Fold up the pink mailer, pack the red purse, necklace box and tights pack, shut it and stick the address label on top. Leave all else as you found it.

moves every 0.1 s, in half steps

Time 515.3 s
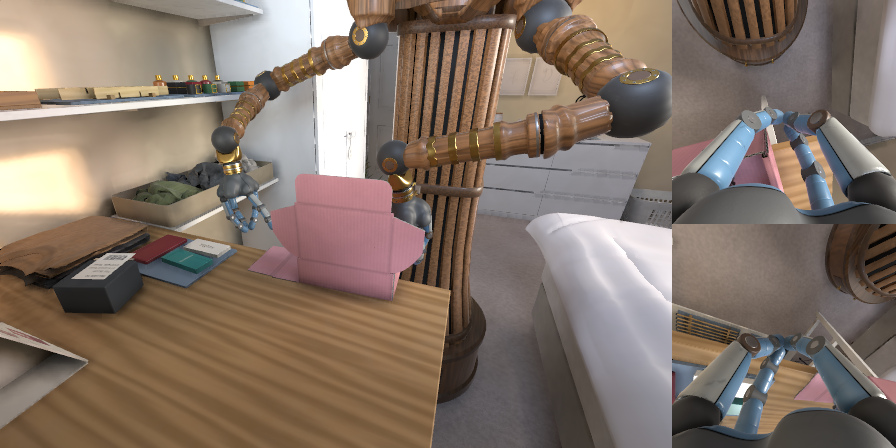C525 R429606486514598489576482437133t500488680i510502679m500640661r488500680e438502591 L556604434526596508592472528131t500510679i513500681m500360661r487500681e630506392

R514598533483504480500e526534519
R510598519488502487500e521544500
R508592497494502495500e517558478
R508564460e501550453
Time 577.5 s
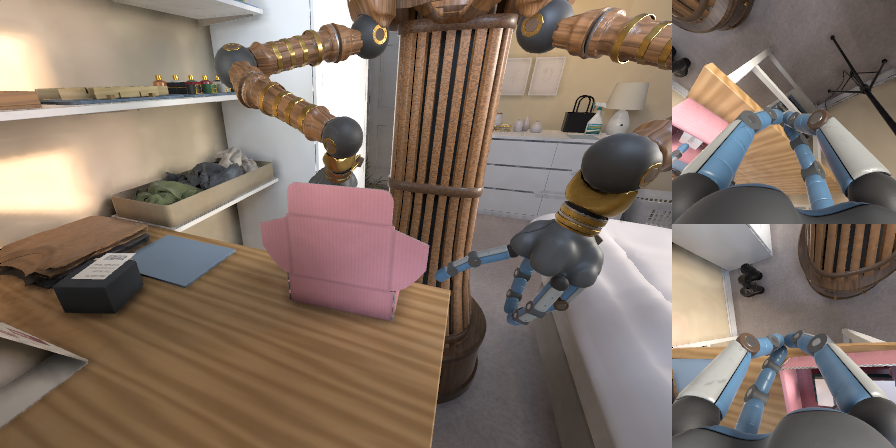C525 R500583444489587548520549415134t500487680i514500681m500640660r493502678e439487481 L584591362476597508592525471131t500510679i513499681m500360660r487500681e693492399

R505516507i496500498 L471500494
R496518510e504506495 L469498497e468502485
R495520512 L467496498500500500500e468500485
R496524510m500498501 L467498498e465504486
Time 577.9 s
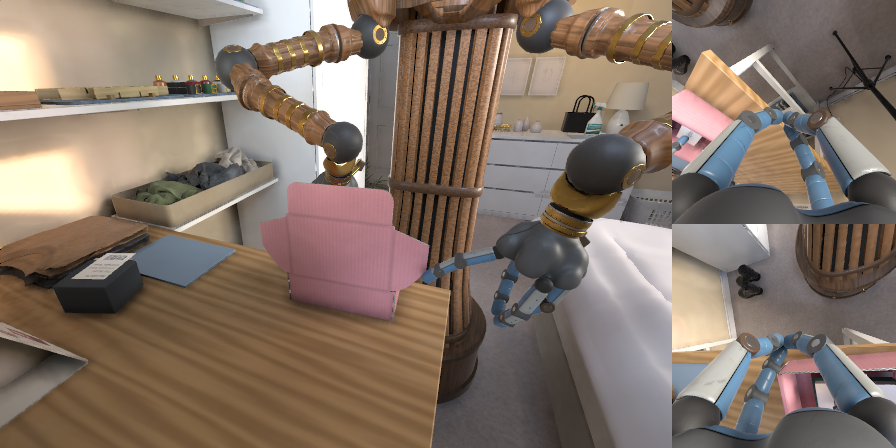C525 R500586445490588547518548414135t500487680i512500680m500641660r493502678e439488481 L577591361476597508592525471131t500510679i513500681m500360660r487500681e686492396

R496526510m500497502 L470500501e472506489
R498524509m499496502 L486498519e494502498
Rm500496502 L503494542e518500507
L511496554e525500511
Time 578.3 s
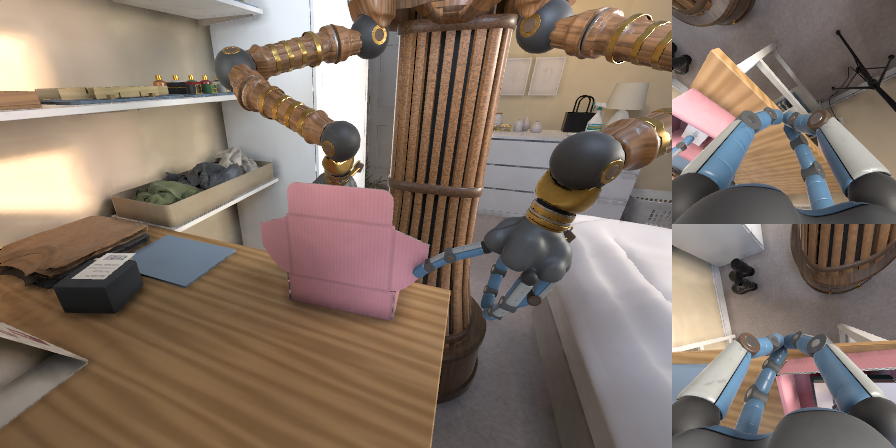C525 R500588445491590543519544412133t500487680i512500680m500639661r493502678e437489484 L575590366476597508592525471131t500510679i513500681m500360660r487500681e685492395

Rm500499501 L510500556e521502510
L500506555m501501500e510506506
Rm501501500 L491508556e500510503
R496514507m501501500 L482508558500498500500m504499499e494512500
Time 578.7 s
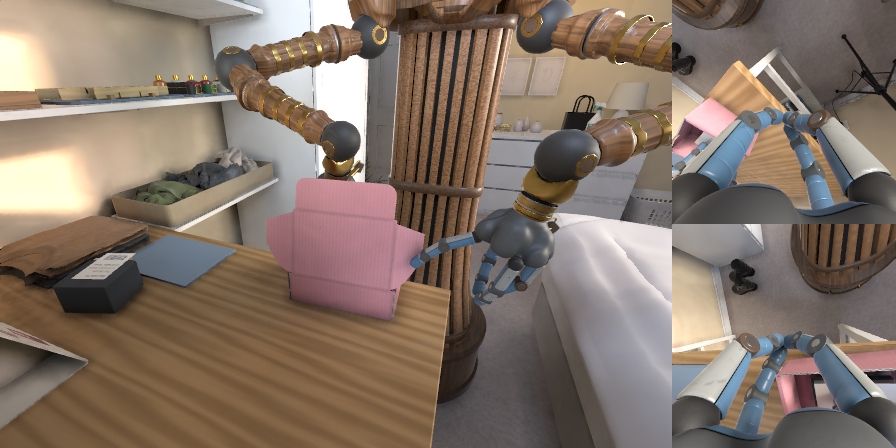C525 R500588445491590543518544412134t500487680i512500680m500640660r493502678e437489484 L575591376475597508593526472128t500510679i513499681m498362662r487500681e689493397

Rm501501500 L472506560500492500500m506497498
Rm501499500 L463502558500484500500m507495497
Rm501498501 L456496554500478500500m507495497
Rm501496502 L451494545498476499500m503495496
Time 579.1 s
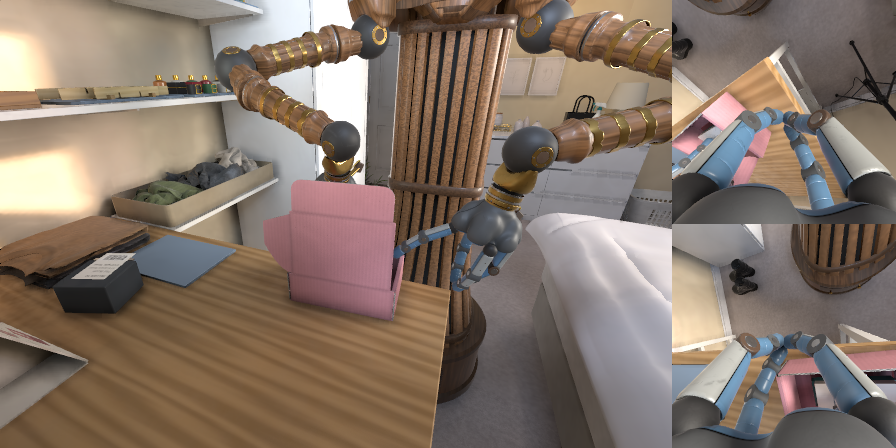C525 R500588445491590543518544412134t500487680i512500680m500641660r493502678e437489484 L567592389474596504596526487131t500510679i513499681m505360661r487500681e687497397

Rm500496502 L447494531498478499500m498496497
L447496515500480500500m493498498e449514485
L449498501500484500500m490500499
Rm500499501 L455498482500490500500m490501500
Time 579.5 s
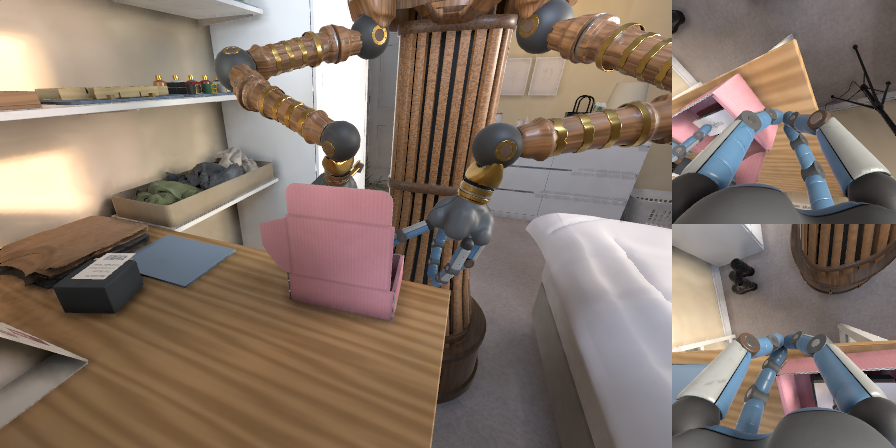C525 R500588445491590543519544412133t500487680i512500680m500639661r493502678e437489484 L556591391474597500597526500130t500510679i513499681m497361661r487500681e678501395

Rm499500500 L464498469m492500500
Rm499500500 L480500477m497498499
L494500492m504497498
Lm510497498
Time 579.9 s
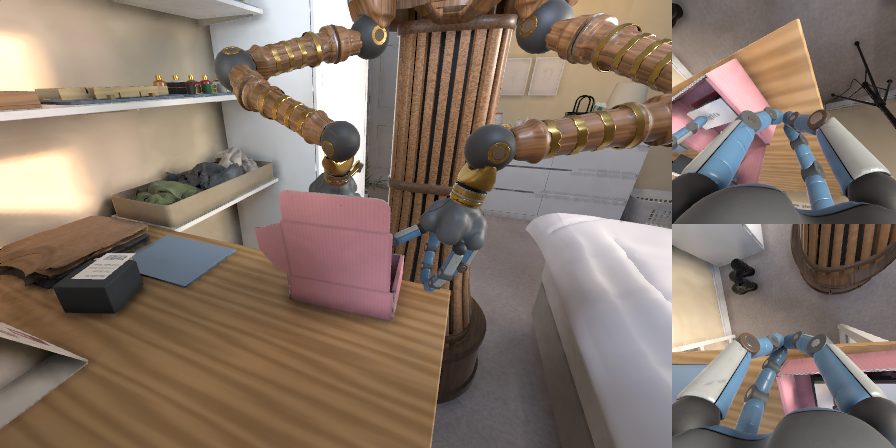C525 R500588445491590543519544412134t500487680i512500680m500641660r493502678e437489484 L553591387474597500597526500131t500510679i513499681m497360661r487500681e673501394

R498514506519500506500 Lm510498498
Rm500498501 Lm510499499
Lm504501500
Rm500498502 Lm496501501
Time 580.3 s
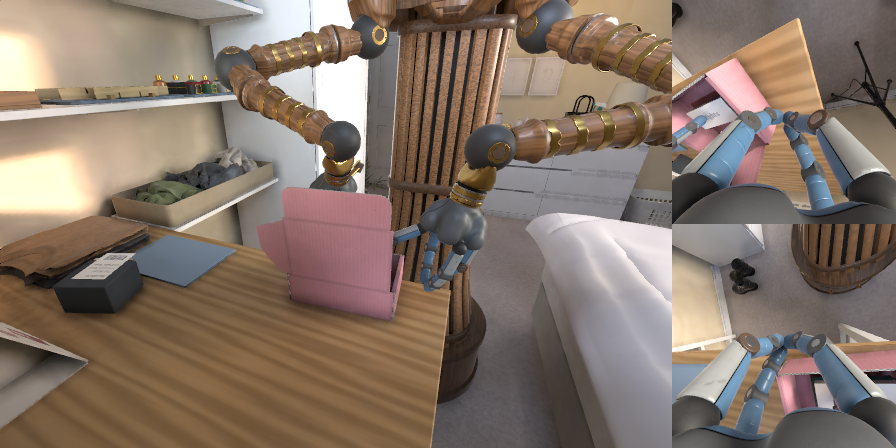C525 R500588445491590543519544412134t500487680i512500680m500640660r493502678e438489484 L552591387474597500597526501131t500510679i513499681m508360660r487500681e673501394

Rm500498502 Lm490502501
Rm500497502 Lm490501501
L501500498m490500500
Rm499495503 Lm490498498
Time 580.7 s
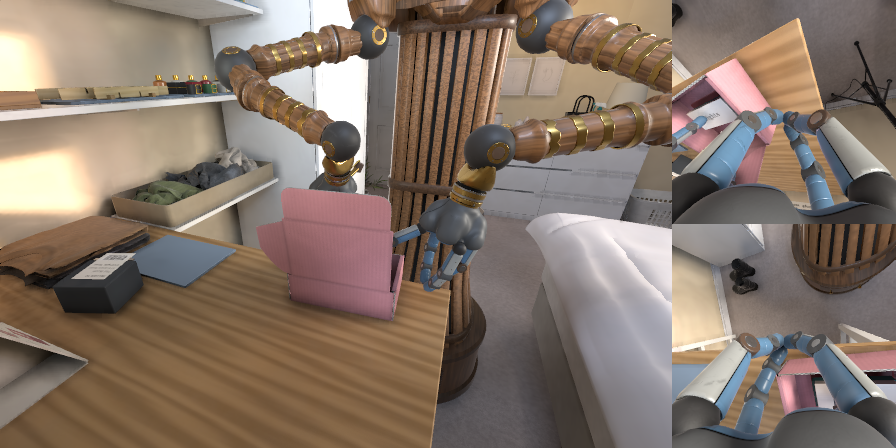C525 R500588445491590543519544412134t500487680i512500680m500641660r493502678e437489484 L552591387474597500597526500130t500510679i513499681m498361661r487500681e672501393

Rm499494503 Lm492498498
Rm498494503 Lm497497498
Rm498495503 Lm504497498
R495500506517498504500m498497502 L515498507500500500500m509497498
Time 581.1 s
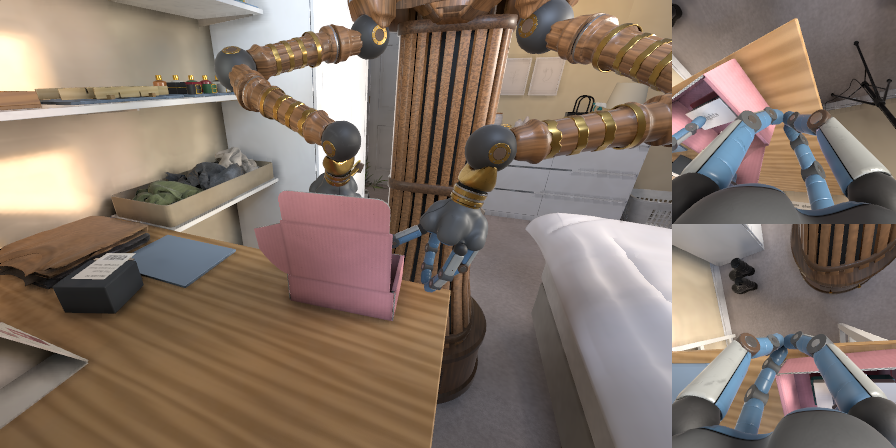C525 R500588445491590543519544412132t500487680i512500680m499639661r493502678e438489484 L553591387474597500597526500132t500510679i513499681m497359660r487500681e673501394

R490476502513496503500m499498501 L543498524500506500500m510498498
R481464507503494500500m500500501 L565496538500508497500m510499499e554486515
R469474521487490494500m501503499 L572492549501506496500m505500500e554482515
R457490534475488492500m501503498 L568490556500502494500m498501500e548484515
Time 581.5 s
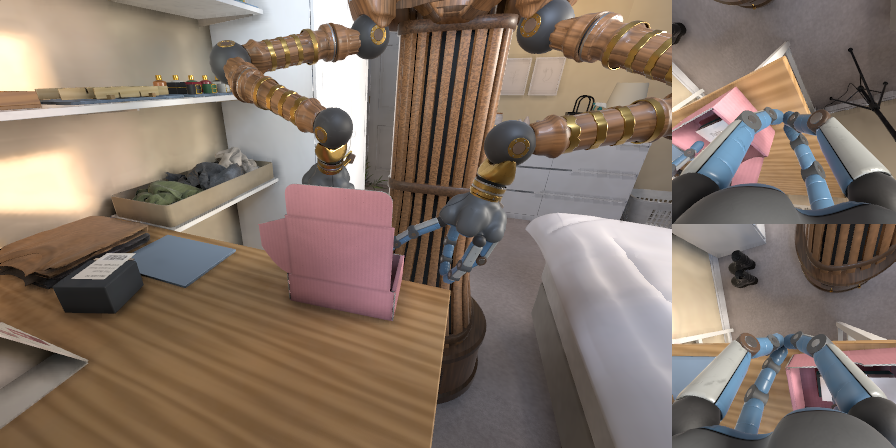C525 R495583447491593537525538411133t500487680i512500680m499639661r493502678e433485489 L567591395476597501597524495132t500510679i513499681m508358659r487500681e684499396

R450498539472486492500 L564488561501500493500m493502501
R450500533471486491500 L549490547501500493500m493501501
R448502526472484489500e461484612 L524496521
R436502519475480489500e471478607 L506500505
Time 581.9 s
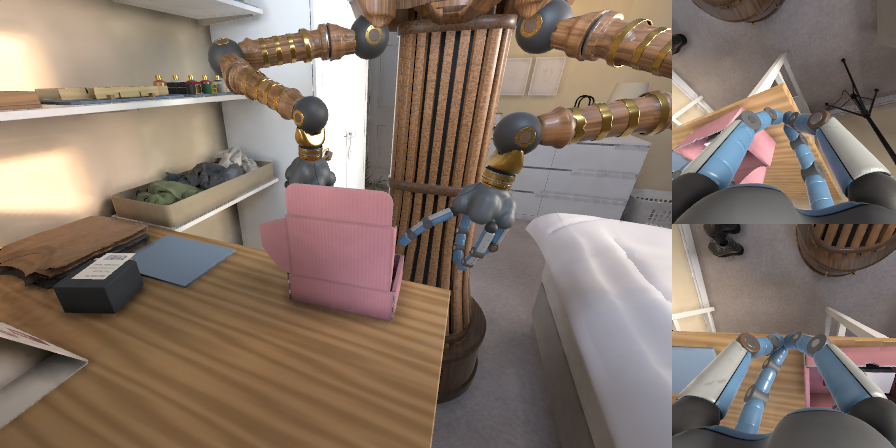C525 R483583453494599515538516409134t500487680i512500680m500640660r493502678e424481514 L575589403479598500598521495131t500510679i513499681m500360660r487500681e692497399

R421504506481476489500
R412508498485472490500
R406508493487470491500
R406506490488470490500 L497498513501492496500
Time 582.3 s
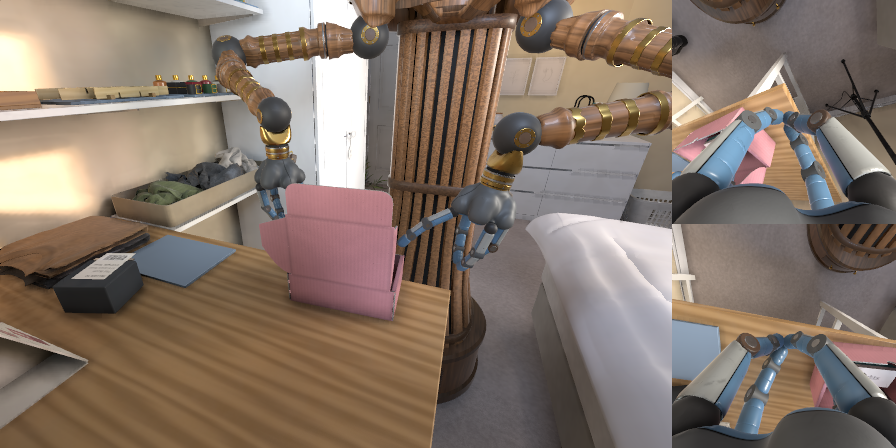C525 R464585452500600504558503418134t500487680i512500680m500640660r493502678e420477534 L575589403479598501598521496131t500510679i513499681m500360660r487500681e691497399

R408506487486470488500e497490556 L488494535503478487500
R411508484485470490500 L478492550504470483500
R412508482487470491500 L473490553504468483500
R416506478487470491500 L470490553506468481500
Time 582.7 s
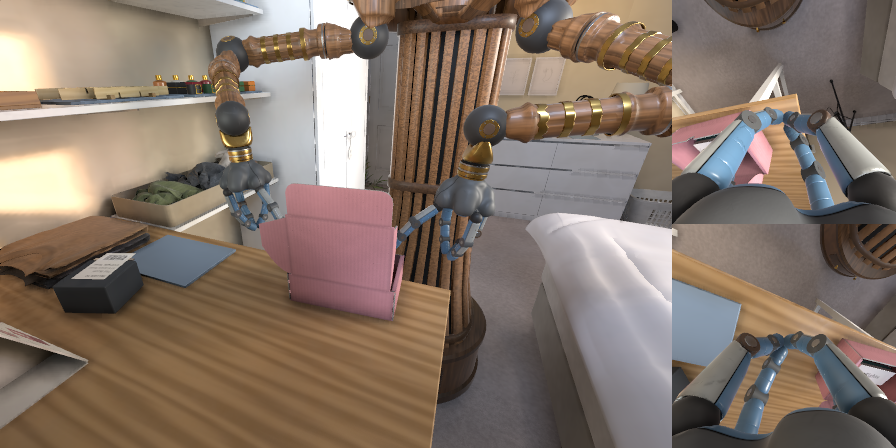C525 R444587448509599495575490434134t500487680i512500680m500640660r493502678e420476545 L570587413491600501598508519131t500510679i513499681m500360661r487500681e680500396

R421506472487470491500 L467492553506468481500
R432506457489470491500 L464492551506468481500e408516481
R448508434491472492500 L464492551506470481500
R463508415492476493500e506530420 L461490545506470481500
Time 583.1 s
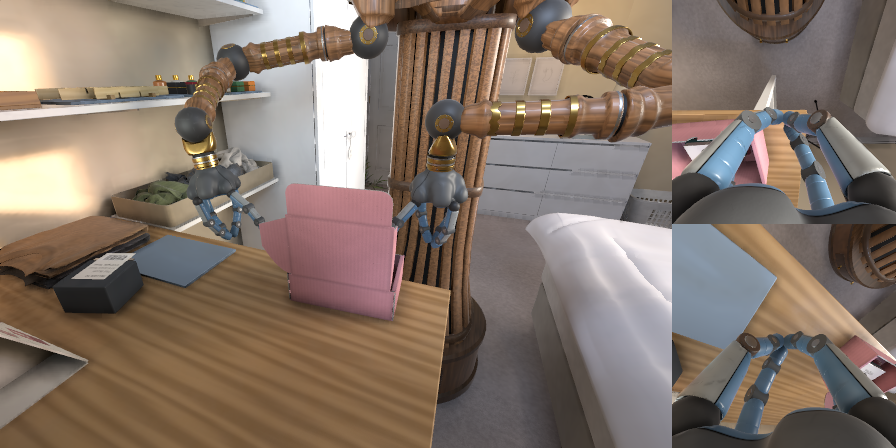C525 R430589436519598491586479453134t500487680i512500680m500640660r493502678e420481542 L563586424505600505591493542131t500510679i513499681m500360661r487500681e661504392

R469508407497478495500e510528403 L458492543506470481500
R476504402495478496500e515528397 L456494533508474478500
R485506405495478496500e521526396 L453494518515480476500
R506504413497484497500 L449496507519484474500
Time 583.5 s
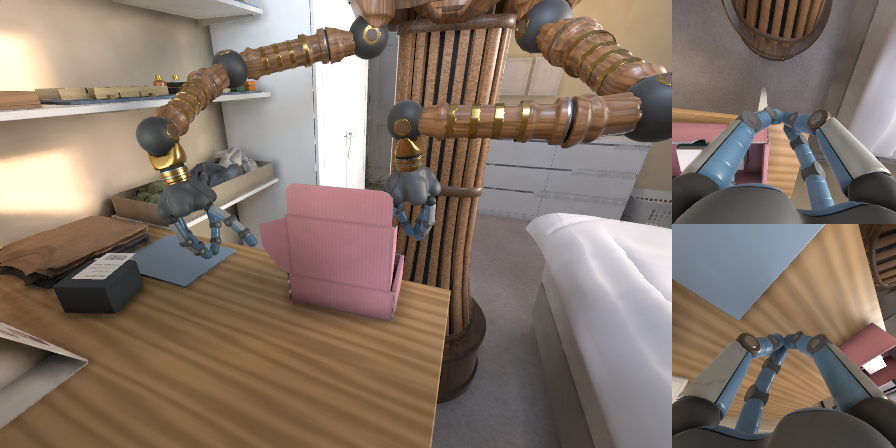C525 R425591415525597492591474468134t500487680i512500680m500640660r493502678e423487521 L552584430521597515579474556131t500510679i513499681m500360661r487500681e641508392

R540500421497492500500 L449498501521486473500
R547498443 L449498498521486473500e405500513
R528498477 L447498497519486474500e400478509
R507496498499500502500 L459502499516488482500e418472506
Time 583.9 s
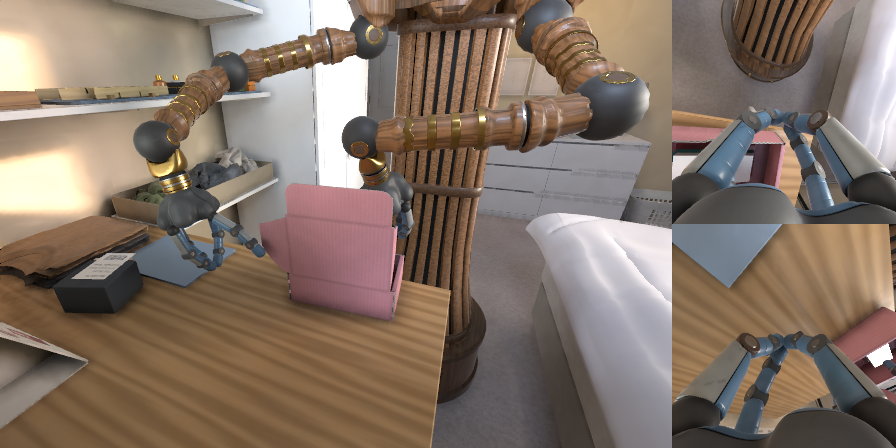C525 R432591405525597492592474470134t500487680i512500680m500640660r493502678e426489509 L541584430537587533565450558131t500510679i513499681m500360661r487500681e620507394

L482510503507494492500e462488504
L502516504
L512520505
L512524505
